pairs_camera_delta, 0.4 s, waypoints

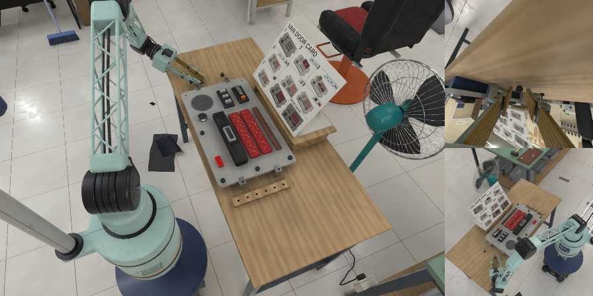R -130 -371 1478, 86 49 15, 35 -77 53, 40. Base. Camera 1036, 0 -57 -82

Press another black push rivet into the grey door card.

position x=+0 y=+2 z=+3 rotation rx=+0.1 ry=-0.3 rz=+0.0 | base forward=+0 left=+0 turn_left=+0.0
